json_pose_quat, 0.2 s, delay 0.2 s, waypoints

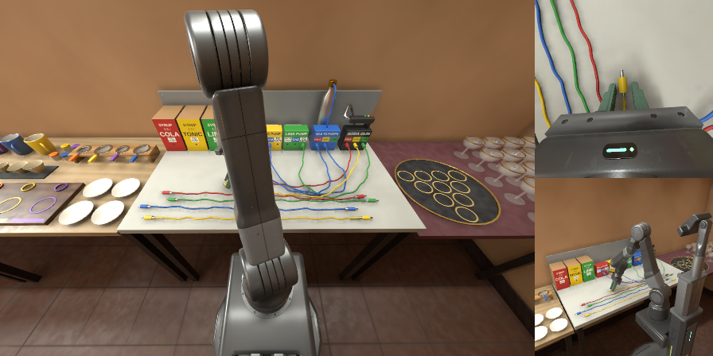R 443 165 21, 8 41 -91, 98 -20 0, 27. Base. Head 0 46. Camera -88 0 600, 70 0 -72, 0 -100 0
{"arm": {"position": [0.443, 0.165, 0.021], "rotation": [0.136, -0.758, -0.617, -0.165], "gripper": 0.027}, "base": [0.000, 0.000, 0.000], "head": [-0.003, 0.799]}

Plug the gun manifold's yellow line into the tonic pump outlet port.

{"arm": {"position": [0.444, 0.169, 0.015], "rotation": [0.135, -0.758, -0.616, -0.165], "gripper": 0.000}}
